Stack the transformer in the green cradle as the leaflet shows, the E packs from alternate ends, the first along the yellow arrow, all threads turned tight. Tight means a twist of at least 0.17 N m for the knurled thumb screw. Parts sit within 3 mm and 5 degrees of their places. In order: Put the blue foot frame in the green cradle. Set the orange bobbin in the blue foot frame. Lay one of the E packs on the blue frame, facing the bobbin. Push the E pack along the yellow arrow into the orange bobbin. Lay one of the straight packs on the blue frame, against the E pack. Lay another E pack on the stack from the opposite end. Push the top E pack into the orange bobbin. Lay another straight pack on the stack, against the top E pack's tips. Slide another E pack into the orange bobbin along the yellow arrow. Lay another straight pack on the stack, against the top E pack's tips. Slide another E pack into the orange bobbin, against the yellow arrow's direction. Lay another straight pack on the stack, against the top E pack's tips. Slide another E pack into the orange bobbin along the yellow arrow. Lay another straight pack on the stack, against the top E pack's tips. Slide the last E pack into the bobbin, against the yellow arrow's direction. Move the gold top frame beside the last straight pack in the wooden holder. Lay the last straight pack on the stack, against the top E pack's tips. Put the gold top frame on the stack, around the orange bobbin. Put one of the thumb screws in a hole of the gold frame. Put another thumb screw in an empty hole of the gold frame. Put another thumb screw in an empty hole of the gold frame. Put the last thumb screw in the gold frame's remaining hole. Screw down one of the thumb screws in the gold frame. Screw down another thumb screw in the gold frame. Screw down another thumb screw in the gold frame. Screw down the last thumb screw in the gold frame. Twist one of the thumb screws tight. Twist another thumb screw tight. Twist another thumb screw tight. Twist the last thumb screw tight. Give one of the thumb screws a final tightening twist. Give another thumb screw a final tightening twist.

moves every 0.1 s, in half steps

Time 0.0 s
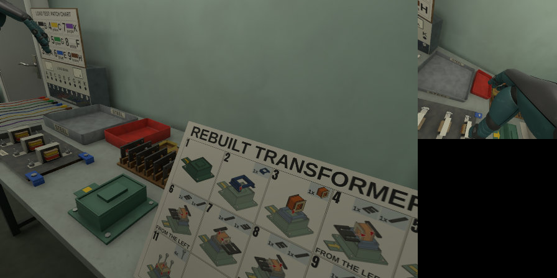C525 R364515419500600500576500565093t515490622i521603619m504605623r487605619l472601598e343475374

R503500500
B504500503
B513501509
B525503518
B536505526
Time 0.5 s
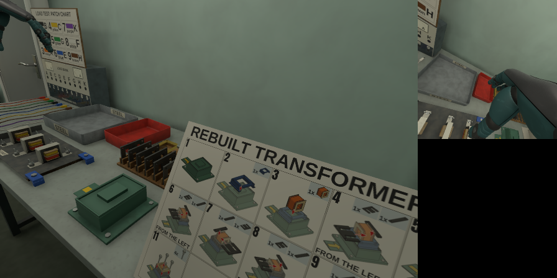C525 R362515426500600500574500568093t515490622i521603619m504605623r487605619l472601598e343476380

B545506533
B552507539
B557507543
B559507544
B559508543
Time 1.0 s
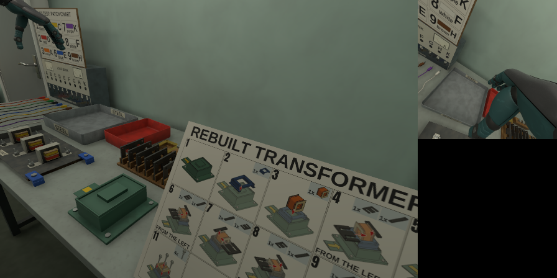C525 R352515454500600500562500578093t515490622i521603619m504605623r487605619l472601598e341475404

B555508540
B548506536
B540505530
B530503522
B518502513
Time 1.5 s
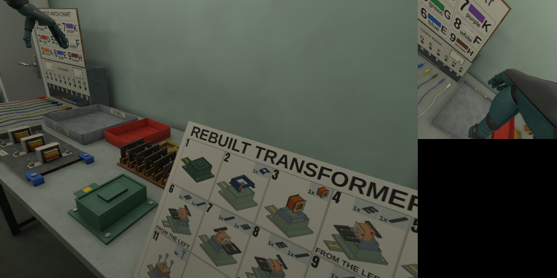C525 R342516475500600500553500585093t515490622i521603619m504605623r487605619l472601598e336475425

hold
hold
hold
hold
hold
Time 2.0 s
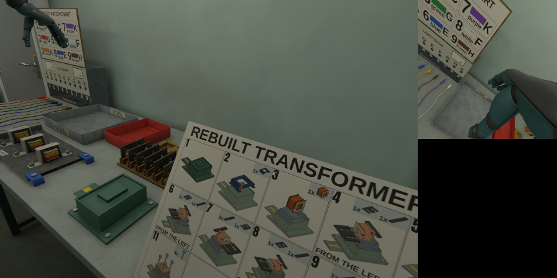C525 R341515475500600500553500585093t515490622i521603619m504605623r487605619l472601598e335475426

Ri500501500
Rt500495499i500507497m500503498r500501500
Rt498485496i500516491m500512494r500507496l500503498
Rt498478489i500522484m500517489r500516491l499511492
Rt502477484i500520483m500522483r500523483l497518485
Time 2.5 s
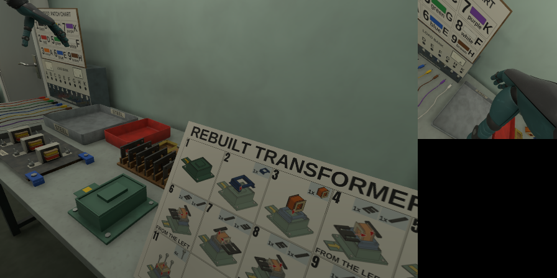C525 R341515475500600500553500585093t514476618i521622609m504618615r487616615l471608594e335475426

Rt501482485m500514487r500519485l497518482
Rt500492491i500506493m500509492r500512488l498511488
Rt499498497m500505496
Rt500500499r500502497l499503496
R509500499t500501501i500497503m500497503r500493505l501498503
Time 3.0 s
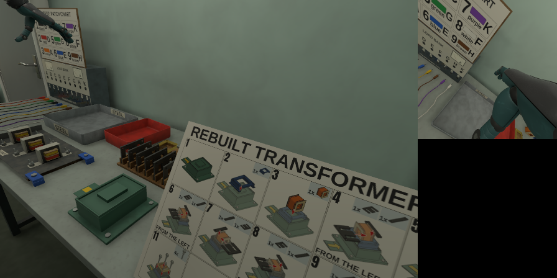C525 R342515475500600500553500585093t515463605i521631599m504632604r487632600l468623578e335475426

R522506494500504500500t500505503i500493506m500493506r500489509l502494507
R545514486500510500500t500509506i500490509m500489509r500487511l503491510
R577522476500518500500t500509508i500489509m500489509r500489509l502490510
R601530469500522500500t500512509i500489509m500488509r500495504l502492508
R613534466500524500500t500511507i500494505m500495504r500495503l501498502
